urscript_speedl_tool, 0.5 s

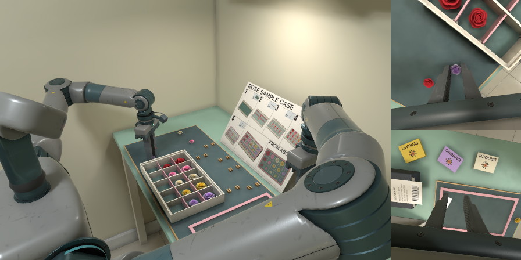R 263 554 584, 0 100 0, -89 0 -46, 34. L -220 701 1039, 0 100 0, -31 0 -95, 23. Base. Camera 727, -2 49 87, 100 5 0

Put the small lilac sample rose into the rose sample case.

speedl(in_tool([0.000, 0.000, 0.000, 0.00, 0.00, 0.00]), a=5) # right
rq_move(188) # right
speedl(in_tool([0.000, 0.000, -0.048, 0.00, 0.00, 0.00]), a=5) # left
rq_move(225) # left
set_base([0.000, 0.000, 0.000])
